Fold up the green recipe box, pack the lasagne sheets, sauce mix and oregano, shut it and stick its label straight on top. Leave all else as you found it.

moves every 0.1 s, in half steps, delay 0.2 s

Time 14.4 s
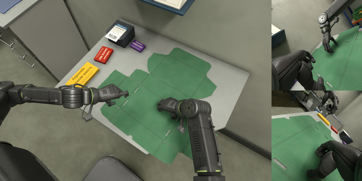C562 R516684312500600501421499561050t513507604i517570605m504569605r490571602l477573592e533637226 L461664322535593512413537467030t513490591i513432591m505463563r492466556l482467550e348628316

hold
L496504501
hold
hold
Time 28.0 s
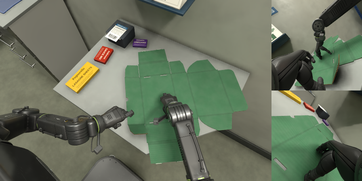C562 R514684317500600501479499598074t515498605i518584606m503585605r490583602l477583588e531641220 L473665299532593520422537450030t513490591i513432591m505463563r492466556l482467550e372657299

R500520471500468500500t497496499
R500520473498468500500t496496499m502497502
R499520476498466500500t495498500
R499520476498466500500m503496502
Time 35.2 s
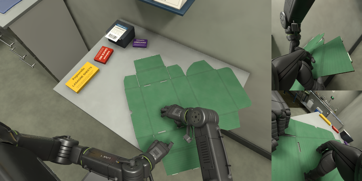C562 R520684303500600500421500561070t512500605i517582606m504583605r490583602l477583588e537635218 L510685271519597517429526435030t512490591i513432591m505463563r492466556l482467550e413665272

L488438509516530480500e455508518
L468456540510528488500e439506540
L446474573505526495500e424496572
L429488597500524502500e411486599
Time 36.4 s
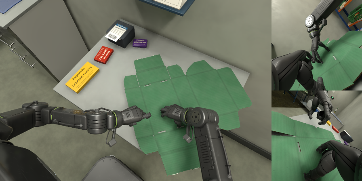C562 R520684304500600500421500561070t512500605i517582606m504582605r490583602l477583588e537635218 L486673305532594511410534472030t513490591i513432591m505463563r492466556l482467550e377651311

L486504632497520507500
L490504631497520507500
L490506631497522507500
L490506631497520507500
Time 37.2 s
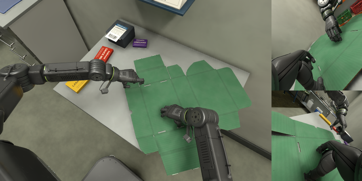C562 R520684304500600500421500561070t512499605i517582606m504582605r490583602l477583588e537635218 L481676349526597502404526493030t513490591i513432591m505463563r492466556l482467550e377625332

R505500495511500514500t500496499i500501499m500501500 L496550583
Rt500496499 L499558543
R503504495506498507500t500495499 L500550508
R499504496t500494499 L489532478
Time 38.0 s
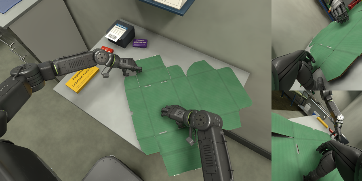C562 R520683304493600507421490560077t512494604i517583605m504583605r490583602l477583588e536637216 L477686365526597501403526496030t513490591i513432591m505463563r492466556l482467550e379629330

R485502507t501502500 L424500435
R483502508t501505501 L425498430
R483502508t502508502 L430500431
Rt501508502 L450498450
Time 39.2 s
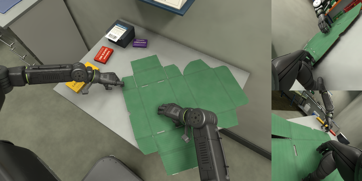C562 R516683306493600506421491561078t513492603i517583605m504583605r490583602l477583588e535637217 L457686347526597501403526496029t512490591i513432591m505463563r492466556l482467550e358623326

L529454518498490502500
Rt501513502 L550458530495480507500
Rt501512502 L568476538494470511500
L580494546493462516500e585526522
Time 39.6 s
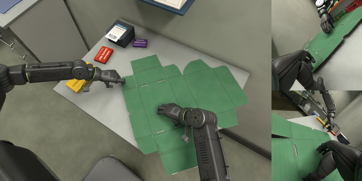C562 R516683306493600506421491561076t512494604i517583605m504583605r490583602l477583588e535637218 L461681350524597501403524491029t512490591i513432591m505463563r492466556l482467550e360622327

Rt502512502 L584500549493458516500
L584502549495456515500
Rt501512502 L584504549495456515500
Rt501511502 L584504549495456515500
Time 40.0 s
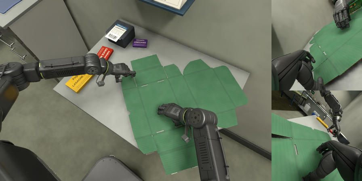C562 R516683306493600506421491561075t513496604i517583605m504583605r490583602l477583588e535637218 L474680358515599501406515469029t512490591i513432591m505463563r492466556l482467550e375627331

L584506549493458516500
Rt501510502 L586506549493458516500
L588506548494458518500
L592508545496458517500
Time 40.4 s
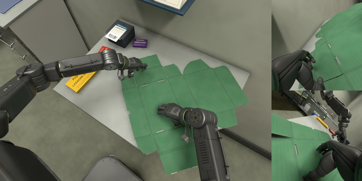C562 R516683306493600506421491561074t513497605i517583605m504583605r490583602l477583588e535637218 L488681366507600499416505447029t512490591i513432591m505463563r492466556l482467550e394630331

L593510541495460515500
Rt501509501 L589512532497468513500
L583514525498478509500
Rt501508501 L569518518
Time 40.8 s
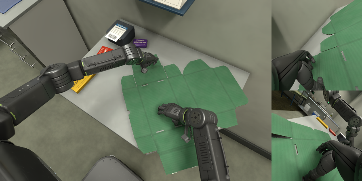C562 R516683306493600506421491561074t513497605i517583605m504583605r490583602l477583588e536637217 L503683374498600495430495429029t512490591i513432591m505463563r492466556l482467550e420627327

L542526507
L512528499502498502500
Rt501507500 L489522494
L474510495
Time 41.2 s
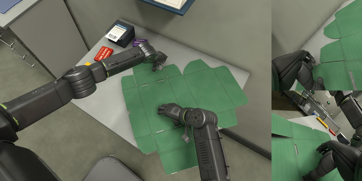C562 R517683306493600506421491561074t513497605i517583605m504583605r490583602l477583588e536637217 L512687376496600494434493426029t512490591i513432591m505463563r492466556l482467550e441620318

R494506501 L460504494500502500500
Rt501506501 L447504493500504500500t500501500
R492506502 L432504490500506500500
L419504487500506500500t500501500i499500501
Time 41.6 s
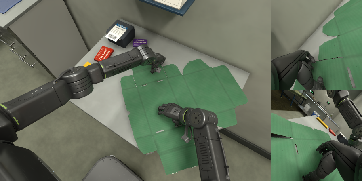C562 R516683306493600506421491561073t513498604i517583605m504583605r490583602l477583588e535637218 L508688375496600495433494426029t513489591i513431591m505463563r492466556l482467550e431625322

R492506500t500504501 L408504483500508500500
L401504479498508500500
R492506500t500503501 L400506475498508500500
R494506499t500503501 L401506470498508500500i500502500
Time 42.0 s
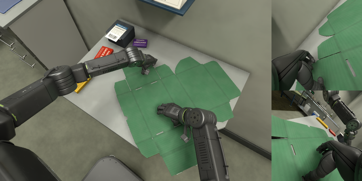C562 R515683306493600506421490561073t513498605i517583605m504583605r490583602l477583588e535637218 L495688373496600496430495428031t513490591i513430592m505463563r492466556l482467550e411631328

R494506499t500502500 L403506468498510500500
R493506497 L404506464498510502500
R493506497 L405504459498510502500
R493506497t501501500 L409506457498508502500i500502500
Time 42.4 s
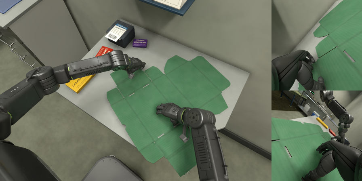C562 R515683306492600506421490561073t512498605i517583605m504583605r490583602l477583588e535637218 L479688368496600497427495432031t514490591i513430591m505463563r492466556l482467550e393633330

R494506499t501500500 L412504456498508500500t498500500i500502500
Rt501499500 L421504456498508500500
R496506499 L431504458498508500500i500502500
R495506497 L442504461
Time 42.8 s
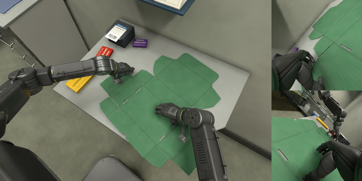C562 R514683306492600506421490561073t512497604i517583605m504583605r490583602l477583588e535638218 L465688361496600497424495435030t513490591i513431591m505463563r492466556l482467550e377632328

Rt501500500 L456504469498506502500
L468504476
Rt501500500
L490504492
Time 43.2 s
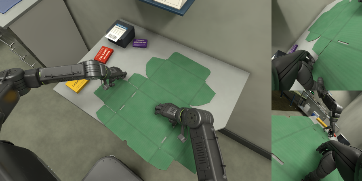C562 R513683306492600506421490561075t512496604i517583605m504583605r490583602l477583588e535638218 L458688356496600497422495437030t513490591i513431591m505463563r492466556l482467550e368630327

hold
hold
R498506498497498497500t501499500 L503476475503502495500e488488503
R498508498494500493500t501500501 L511450448508506488500
R496508501492500490500 L524442413512508481500
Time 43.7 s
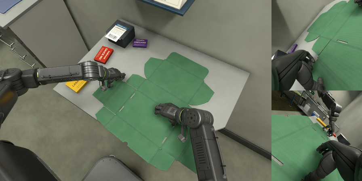C562 R513683306493600506421491561075t513496604i517583605m504583605r490583602l477583588e535638218 L457687355496600497422495438030t512490591i513432591m505463563r492466556l482467550e367630327

R498508498491500488500t501501501 L532458386515510476500i500499500
R498512498 L537476371517510474500t501500500
R500516498 L538486367517512474500
R499524496 L538490367516512472500
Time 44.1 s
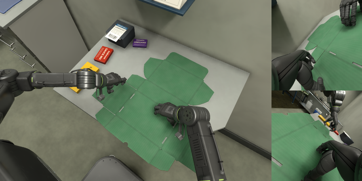C562 R513684306500600501421499561075t513496605i517583605m504583604r490583602l477583588e535637220 L462680339508600505419509442030t512490591i513432591m505463563r492466556l482467550e364631324

R499528496m499500502e497502503 L538492367516512472500
R501530496 L539492369518510471500
Rt501502500 L541492370517510474500
L548494375512508481500e546574439
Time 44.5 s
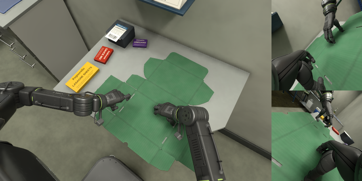C562 R513684306500600502421498561076t513494605i517583605m503583604r490583602l477583588e535636220 L469678317524596514419528449030t513490591i513432591m505463563r492466556l482467550e365642316

Rt501503500i501500501 L558496381e569574440
Rm500501503 L572496388e593572439
Ri501500500 L583498394e606566434
Rm499500503 L591498400500500500500e611562418
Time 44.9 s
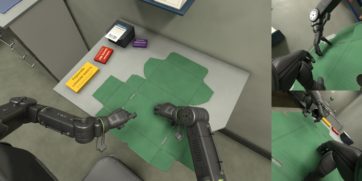C562 R513684306499600503421498561077t513494604i517583606m504583604r490583602l477583588e535636220 L478677296533593518420537454030t513490591i513432591m505463563r492466556l482467550e375654306

Rt500504500 L596498403e605558389
L598496407e600550378
Rt500504501m499500504 L598496407
L599496409
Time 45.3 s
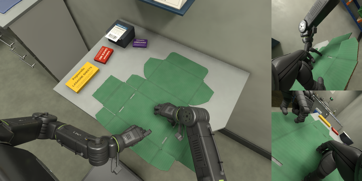C562 R513684306499600503421497561077t513495604i518583605m504584604r490583602l477583588e535636220 L493676279532593519420537454030t513490591i513432591m505463563r492466556l482467550e393664289

Rt501504501 L594502414e593504412
L569522434
Rm499499503 L541544454
L517556476
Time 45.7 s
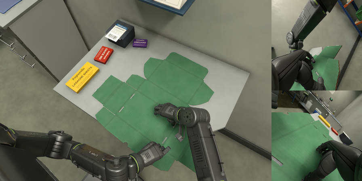C562 R513684306498600504421496561076t513496604i518583605m504584605r490583602l477583588e535636220 L509676265532593519420537454030t513490591i513432591m505463563r492466556l482467550e408666274

Rt501503501 L506556490
L503548497
Rm499498502 L502540502
L501532504
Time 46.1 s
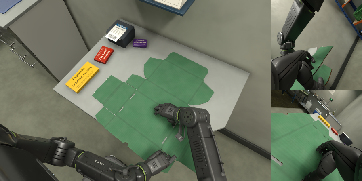C562 R513684306498600504421496561076t513495604i518583605m504584606r490583602l477583588e535636220 L511685261533593519420538454030t513490591i513432591m505463563r492466556l482467550e409667271

L499524506
L497516507
L495504507
Rt501505501 L479470509498502500500e482504500
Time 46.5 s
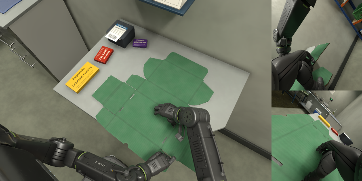C562 R513684306498600503421497561076t512495604i518583605m504584605r490583602l477583588e535636220 L511689261532593519420537454030t513490591i513432591m505463563r492466556l482467550e408667270

L456438516498504502500t499501500
L423438531498504502500
R498530500 L396462549499504504500
Rt501505502m498498503 L379488563497504505500e380500541
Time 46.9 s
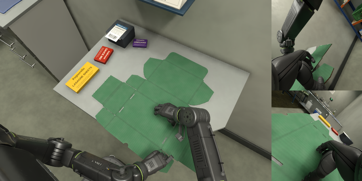C562 R513684306498600503421497561076t513495604i518583605m504584605r490583602l477583588e535636220 L505682262532593517419536455030t513490591i513432591m505463563r492466556l482467550e403667272

L374500571497504505500e365492538
L375508576497504505500
L381512581499504504500
Rt501506501 L387526584499506506500
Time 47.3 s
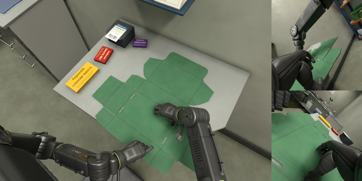C562 R513684306498600503421497561076t512495605i518583605m503582605r490583602l477583588e535636220 L485681272530594515417534456030t513490591i513432591m505463563r492466556l482467550e382667278

L399538580
Rm498500502 L431538560499504504500
Rt501507501 L470530539
L505516532
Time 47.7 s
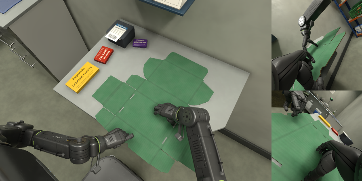C562 R513684306499600503421497561076t512494604i518583605m503582605r490583602l477583588e535636220 L467685284529595514415532458030t513490591i513432591m505463563r492466556l482467550e362658288

L522506534
L523490532499498504500
Rt502507501m498500502 L517480523495498507500e529500529
L514470517493500514500e536500533
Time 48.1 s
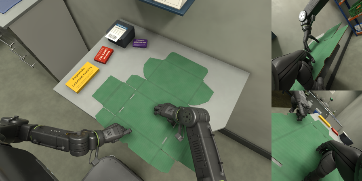C562 R513684306498600503421497561076t512494604i518583605m503583605r490583602l477583588e535636220 L469687289528595513414531458030t513490591i513432591m505463563r492466556l482467550e363658291

Rt502508501 L514468515491500516500
L511474514493500514500t500499500
hold
Rm498500503
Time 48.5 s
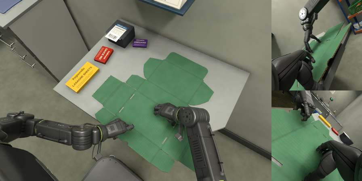C562 R513684306499600503421497561077t512494604i518583605m503583605r490583602l477583588e535636220 L470682291520597510413523457031t513491591i513432591m505463563r492466556l482467550e369658296

Rt502509502 Lt499498499
hold
Lt499497499
Rm498501503 L511488512t499497499
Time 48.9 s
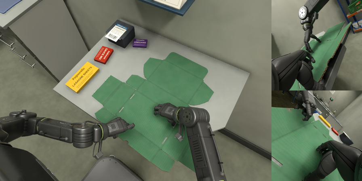C562 R513684306498600503421497561076t512494604i518583605m503583605r490583602l477583588e535636220 L470682292519598509412521457031t513491591i513432591m505463563r492466556l482467550e370658297

R500532500t502510502 L522464524502498498500
L536448541503498495500t499498498
L545446558503498493500
L554460570
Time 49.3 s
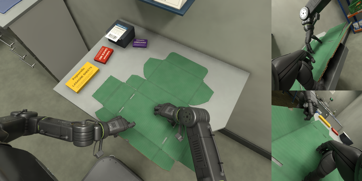C562 R513684306498600503421497561076t512495604i518583605m503583605r490583602l477583588e535636220 L473677294520597510413523456030t513490591i513432591m505463563r492466556l482467550e372658298

L560480577t499498499
L560506579497500505500
Rt503510501 L559530575494500510500t499498499e555486537
L535520558494502510500
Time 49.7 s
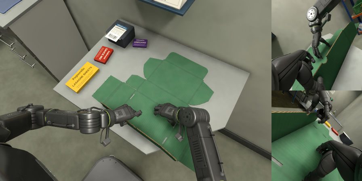C562 R513684306498600503421497561076t512495604i518583605m503583605r490583602l477583588e535636220 L481673305521597510413524456030t513490591i513432591m505463563r492466556l482467550e380657304

L494484530498504500500
Rt503510502 L450452507504508491500
Rm498500502 L418440498507510486500t499500499
L398450502507510484500
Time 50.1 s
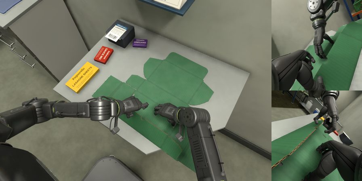C562 R513684306498600503421496561076t513495604i518583605m504584605r490583602l477583588e535636220 L483672311520598509412521458028t513488590i513432591m505463563r492466556l482467550e381654309

L390464510507510484500t499501500
L384482513504510483500t499502500
Rt502511502 L381498516507512484500t500502500
L381510516507512484500t501502500
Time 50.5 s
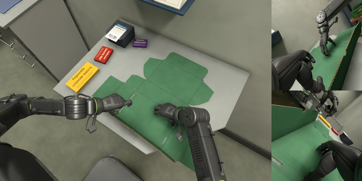C562 R513684306498600503421497561076t513495604i518583605m504583605r490583602l477583588e535636220 L465664311529595511412531464028t512488590i513432591m505463563r492466556l482467550e359644310

L383520517507512484500
L406520512505510487500
L444516506502508491500
Rm497500503
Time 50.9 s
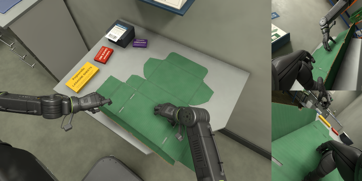C562 R513684306499600503421497561076t513495604i518583605m504583605r490583602l477583588e535636220 L446666314539591513414541470030t513490591i513432591m505463563r492466556l482467550e336622307

L497504503
hold
L501502504
hold
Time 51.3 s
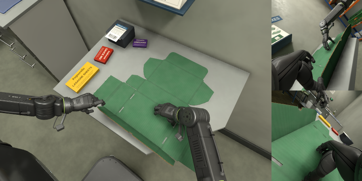C562 R513684306498600503421497561076t513495604i518583605m503583605r490583602l477583588e535636220 L443667313541590513414543472030t513490591i513432591m505463563r492466556l482467550e333618306

hold
R500526500
R500520502
R505520511
R509520525 L503502505
R514520534 L505502513
R515520540t499509501 L509502525
